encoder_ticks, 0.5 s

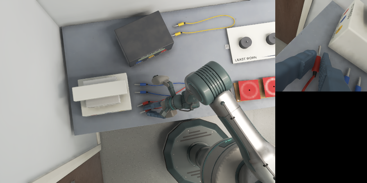R joints -23 76 113 121 55 -27, 390 343 943, 2 77 -64, 96 16 22, 11. Torso joints 495. Base. Camera 335 393 2311, 11 -2 -99, -21 -98 -1
1784,2916,3335,3429,2672,1736,11,495,0,0,2048

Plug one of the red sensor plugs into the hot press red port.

1637,2759,3403,3557,2433,2022,0,495,0,0,2048
